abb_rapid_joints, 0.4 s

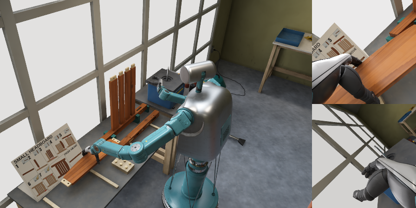R joints 37 22 -42 114 -54 -90 155, 596 -241 353, 100 -1 2, -1 -100 0, 53, tips 15 13 125, 21 81 126, 4 81 125. L joints 54 65 -58 71 75 -37 3, 567 506 101, -1 0 -100, -100 1 1, 96, tips 15 11 123, 22 -110 122, 4 -108 125. Torso joints 242. Base. Camera -380 1363 1474, 40 -70 -59, -85 -53 6
T_ROB_R: MoveAbsJ [37.1,21.5,-42.1,114.2,-53.7,-90.4,154.6], vmax, fine, tool0;
T_ROB_R: g_MoveTo 53.0;
T_ROB_R: Set_thumb [15.0,13.0,124.6];
T_ROB_R: Set_index [21.3,80.8,125.8];
T_ROB_R: Set_middle [3.7,81.1,125.4];
T_ROB_L: MoveAbsJ [53.9,65.2,-57.8,71.0,74.7,-37.1,2.9], vmax, fine, tool0;
T_ROB_L: g_MoveTo 96.0;
T_ROB_L: Set_thumb [14.7,11.1,122.9];
T_ROB_L: Set_index [21.6,-109.5,122.4];
T_ROB_L: Set_middle [4.4,-107.8,124.8];
Set_torso [242.1];
Set_base [0.0,0.0,0.0];

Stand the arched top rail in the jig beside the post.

T_ROB_R: MoveAbsJ [35.7,24.0,-42.3,116.1,-51.7,-88.7,152.6], vmax, fine, tool0;
T_ROB_R: g_MoveTo 59.5;
T_ROB_R: Set_thumb [15.0,9.0,124.6];
T_ROB_R: Set_index [21.3,83.8,125.8];
T_ROB_R: Set_middle [3.7,84.1,125.4];
T_ROB_L: MoveAbsJ [52.8,68.0,-58.3,80.2,65.8,-36.6,12.1], vmax, fine, tool0;
T_ROB_L: g_MoveTo 89.4;
T_ROB_L: Set_thumb [15.3,-24.8,124.8];
T_ROB_L: Set_index [20.0,-80.4,127.8];
T_ROB_L: Set_middle [4.8,-90.5,126.5];
Set_base [0.0,-0.3,0.0];
